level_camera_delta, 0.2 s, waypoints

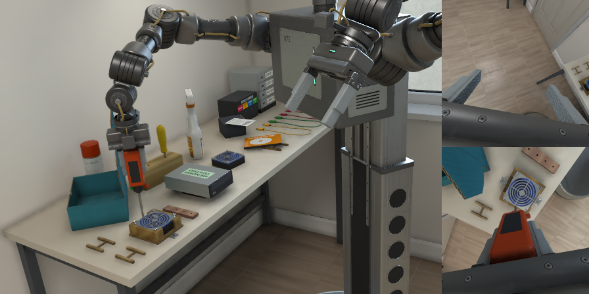R -292 520 1262, 0 100 1, 99 0 14, 42. L 128 264 826, -59 76 -26, -38 2 93, 110. Base. Camera 1520, -4 35 93, 99 10 0

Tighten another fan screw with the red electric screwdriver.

R473503518501506501490 L500500500
